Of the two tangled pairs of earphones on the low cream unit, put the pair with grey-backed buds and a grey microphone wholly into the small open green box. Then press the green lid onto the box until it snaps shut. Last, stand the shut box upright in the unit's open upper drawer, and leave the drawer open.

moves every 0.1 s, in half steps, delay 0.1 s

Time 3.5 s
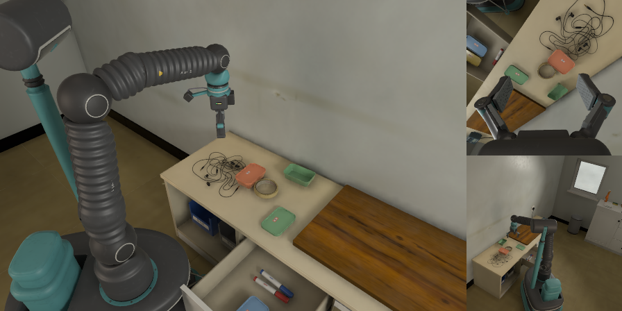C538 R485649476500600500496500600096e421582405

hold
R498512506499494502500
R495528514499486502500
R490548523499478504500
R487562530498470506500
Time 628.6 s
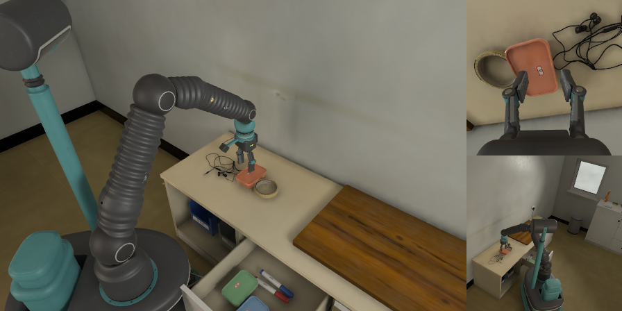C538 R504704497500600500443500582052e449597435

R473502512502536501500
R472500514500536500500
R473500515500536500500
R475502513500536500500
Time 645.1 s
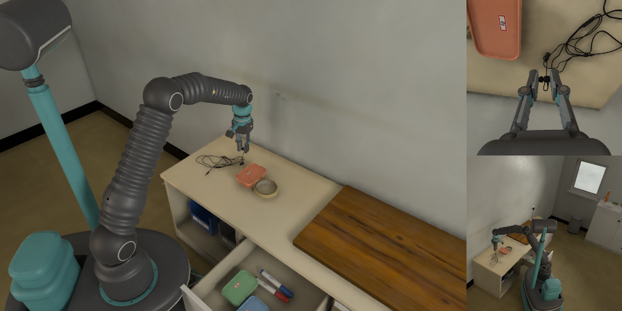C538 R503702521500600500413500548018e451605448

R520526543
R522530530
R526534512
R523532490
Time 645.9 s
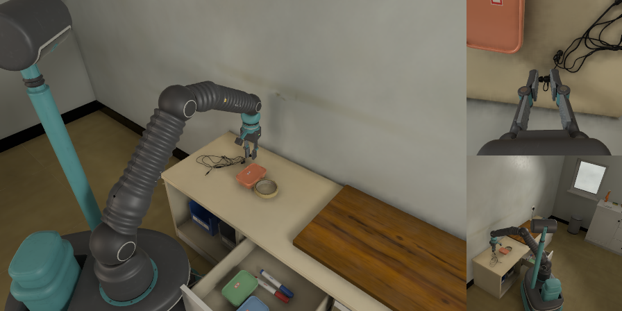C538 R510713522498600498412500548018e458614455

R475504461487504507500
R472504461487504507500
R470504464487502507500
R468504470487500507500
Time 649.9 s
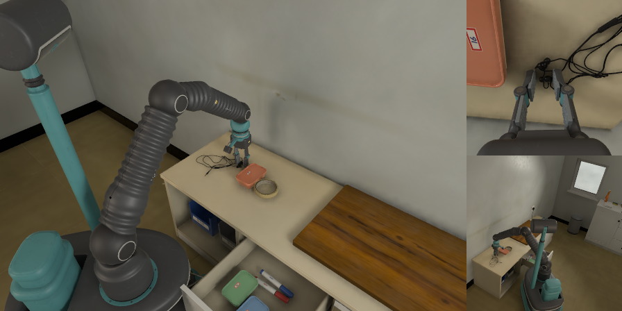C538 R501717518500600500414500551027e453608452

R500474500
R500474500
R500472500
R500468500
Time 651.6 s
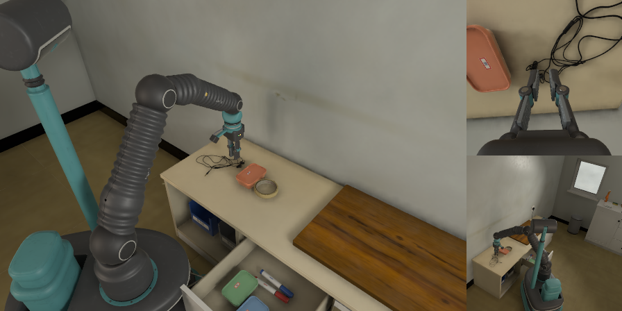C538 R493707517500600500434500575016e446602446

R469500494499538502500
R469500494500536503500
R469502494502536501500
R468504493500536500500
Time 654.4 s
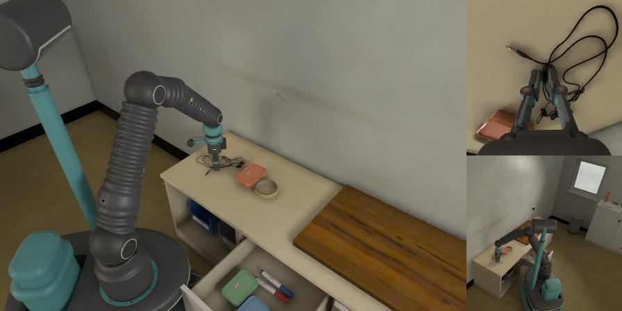C538 R475718514500600500494500600013e440600447

hold
hold
R500502500
hold
hold
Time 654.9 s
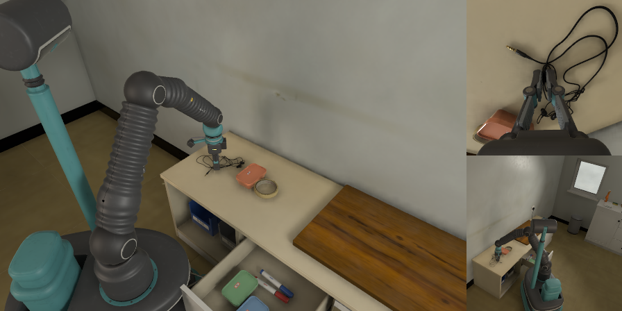C538 R475719514500600500494500600006e440600447

hold
hold
R501500496500490500500
R500498493500480500500
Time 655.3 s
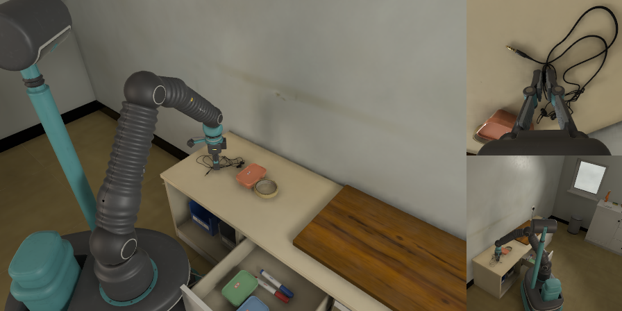C538 R475719514500600500493500600006e440600447

R503496490500472500500
R503496490500466500500
R506496489500462500500
R506498489500462500500
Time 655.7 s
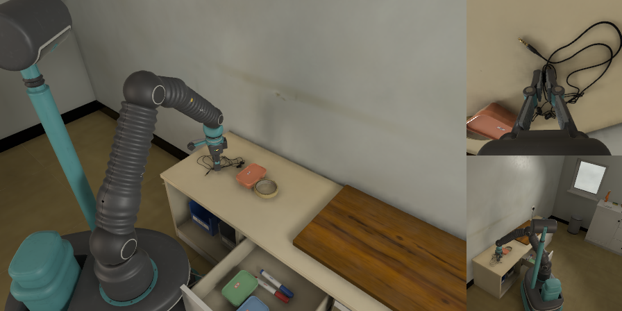C538 R475718512500600501472500596006e440599446

R505498491500462500500
R505498491500462500500
R506498492498462499500
R506500492498464499500
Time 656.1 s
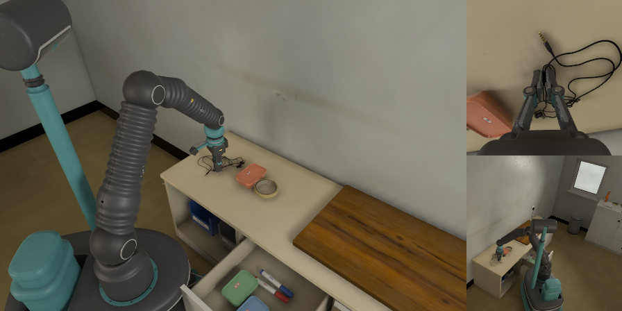C538 R476718510500600500446500584006e440598445

R506500492500464500500
R507500490500462500500
R508500493500462500500
R506500495500462500500
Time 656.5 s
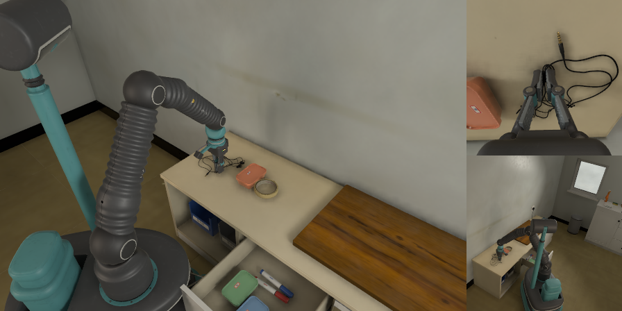C538 R478718508500600500425500567006e440598444

R506500495500462500500
R505500494500462500500
R506500495500462500500
R506500495500462500500
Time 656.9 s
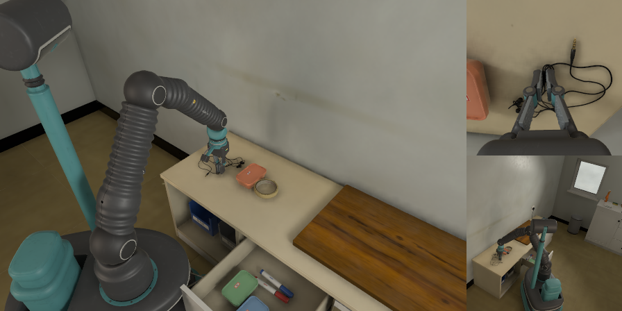C538 R479718507500600500410500543006e441598443

R508500496500464500500
R508500496500464500500
R508500496500462500500
R508500496500462500500
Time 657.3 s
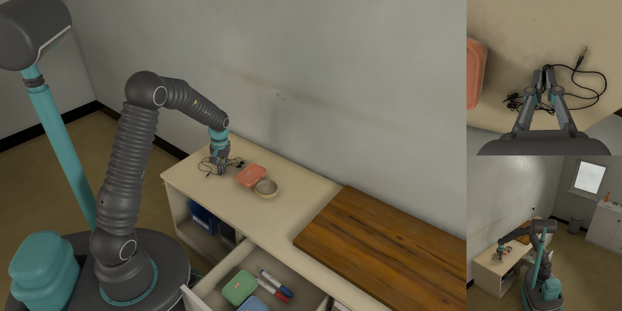C538 R481718506500600500401500517006e442598443

R507500498500464500500
R507500498500466500500
R505498496500470500500
R504498498500478500500
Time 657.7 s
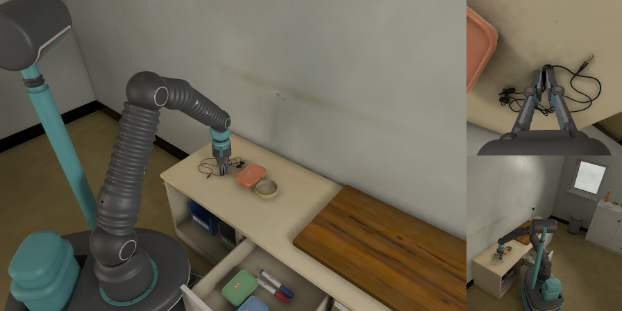C538 R482718506500600500400500491006e442598443

hold
hold
R501500498500500500500
hold
hold
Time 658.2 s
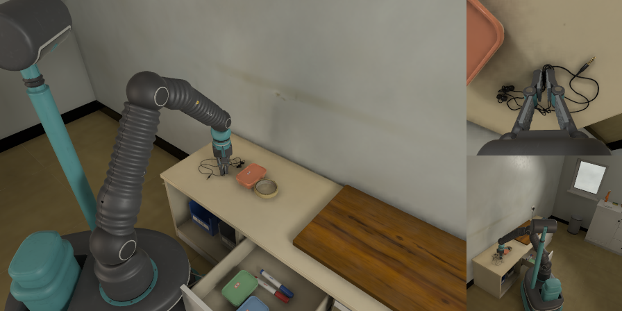C538 R483718505500600500401500484006e443598443

R498500499500492500500
R497500500500484500500
R497500500500476500500
R498500499500470500500
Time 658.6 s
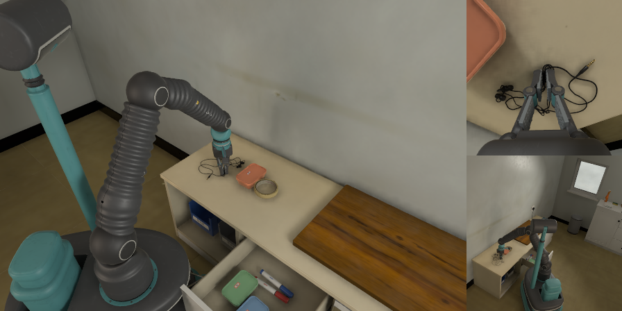C538 R483718505500600500402500478006e443598443

R498500499500468500500
R498500499500472500500
R498500499500478500500
R500500500500484500500
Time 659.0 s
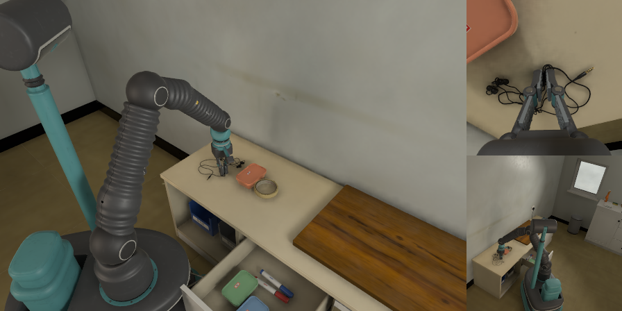C538 R482718505500600500409500458006e442598443

R500500500500496500500
R500502500500508500500
R500502500500516500500
R500502500500520500500
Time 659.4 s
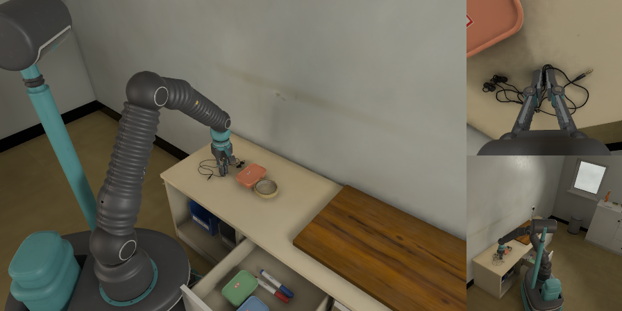C538 R482718505500600500411500455006e443598443

R500502500500518500500
R500502500500514500510
R500502500500508500508
hold
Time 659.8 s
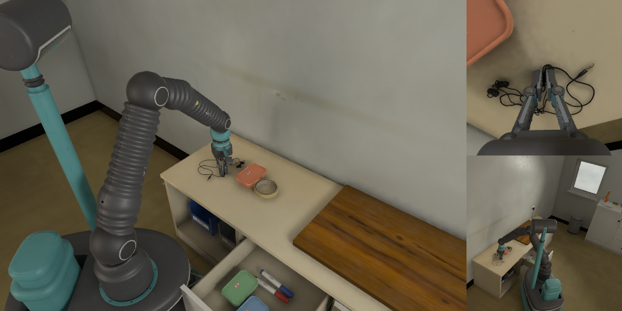C538 R482718505500600500406500466006e443598443

hold
hold
hold
R498500499
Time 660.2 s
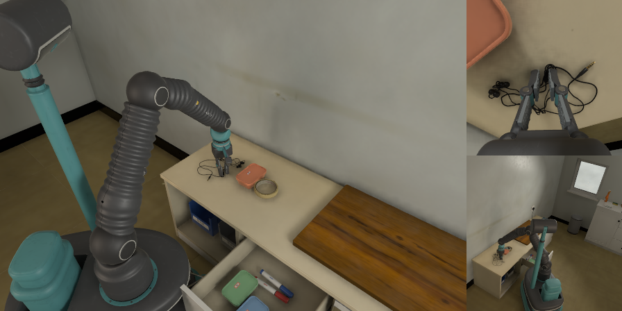C538 R482718505500600500406500467014e443598443

R498488499
R500476500
R500470500
R500468500
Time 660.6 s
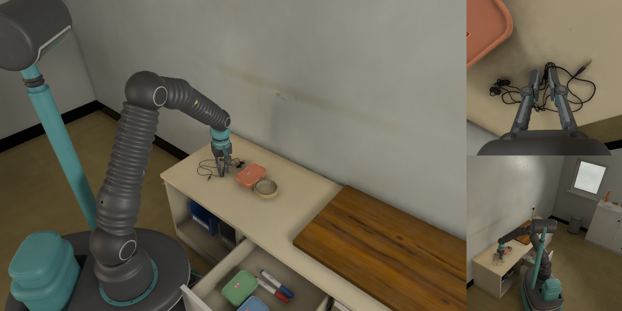C538 R482716505500600500406500467014e442597442

R500468500500502500500
R496472499500506500516
R491472498500516500500
R484472498500524500500
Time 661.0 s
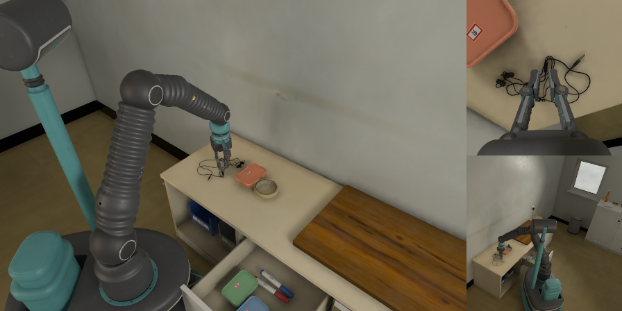C538 R482710505500600500405500469014e440595439

R484482498500530500500
R484494498500534500500
R484500498500538500500
R484504498500538500500
